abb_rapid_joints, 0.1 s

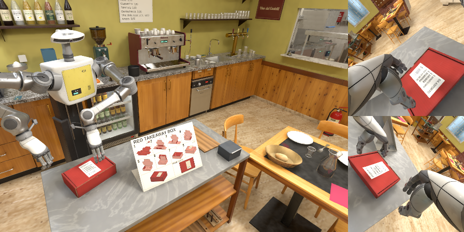R joints 50 113 -79 135 64 -33 42, 439 -482 1023, -17 -3 -98, 97 18 -17, 43, tips 14 21 134, 25 80 135, 7 80 135, -11 81 131. L joints 87 4 -93 92 51 -71 94, 524 -254 952, -12 5 -99, -92 37 13, 87, tips 10 0 134, 25 -104 135, 6 -103 135, -12 -102 131. Torso joints 795. Base. Camera 1374 -785 1723, -45 75 -49, 85 53 3
T_ROB_R: MoveAbsJ [49.7,113.0,-79.5,135.0,64.0,-32.8,41.9], vmax, fine, tool0;
T_ROB_R: g_MoveTo 42.9;
T_ROB_R: Set_thumb [13.7,21.1,134.0];
T_ROB_R: Set_index [24.8,80.4,135.2];
T_ROB_R: Set_middle [6.9,80.0,135.1];
T_ROB_R: Set_ring [-11.3,81.1,131.4];
T_ROB_L: MoveAbsJ [86.7,4.2,-92.7,92.0,50.7,-71.0,94.2], vmax, fine, tool0;
T_ROB_L: g_MoveTo 87.4;
T_ROB_L: Set_thumb [10.3,0.0,133.8];
T_ROB_L: Set_index [24.7,-103.8,135.3];
T_ROB_L: Set_middle [6.2,-103.4,135.2];
T_ROB_L: Set_ring [-11.7,-101.8,131.1];
Set_torso [795.4];
Set_base [0.0,0.0,0.0];

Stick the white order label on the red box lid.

T_ROB_R: MoveAbsJ [49.8,113.1,-79.3,134.9,64.6,-32.8,41.4], vmax, fine, tool0;
T_ROB_R: g_MoveTo 42.7;
T_ROB_R: Set_thumb [13.7,21.7,134.0];
T_ROB_R: Set_index [24.8,80.2,135.2];
T_ROB_R: Set_middle [6.9,79.9,135.0];
T_ROB_R: Set_ring [-11.3,81.4,131.4];
T_ROB_L: MoveAbsJ [87.6,11.7,-91.7,101.8,52.6,-71.9,92.7], vmax, fine, tool0;
T_ROB_L: g_MoveTo 86.4;
T_ROB_L: Set_thumb [10.8,0.2,133.9];
T_ROB_L: Set_index [24.7,-101.8,135.3];
T_ROB_L: Set_middle [6.0,-101.9,135.2];
T_ROB_L: Set_ring [-11.7,-102.1,131.0];
Set_torso [793.3];
Set_base [-0.2,0.1,0.0];
